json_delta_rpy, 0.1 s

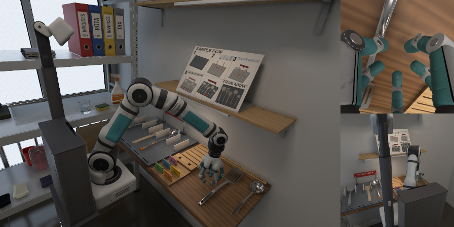R 468 -311 64, -3 1 -100, 52 86 -1, 46, tips 0 -33 145, 29 -9 145, 18 24 145, -18 24 145, -28 -9 145. Base. Camera -200 -707 748, 62 67 -41, 75 -66 6

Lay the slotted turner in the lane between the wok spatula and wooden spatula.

{"arm": {"position": {"x": 0.4, "y": -9.8, "z": -1.6}, "rotation": {"roll": 0.2, "pitch": 0.3, "yaw": -1.0}, "grip": 0.35}}
